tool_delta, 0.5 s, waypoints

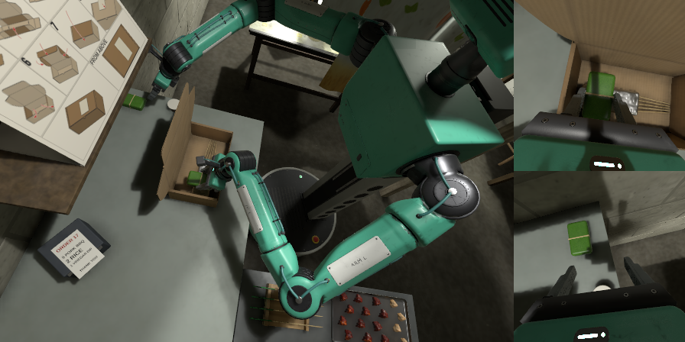R -220 793 692, -46 88 9, 20 0 98, 92. L -10 796 326, -50 87 7, 14 0 99, 53. Base. Camera 876, 20 88 42, 97 -23 0

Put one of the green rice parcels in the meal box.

R559456556499503501500 L485499526500500500512 B500500500
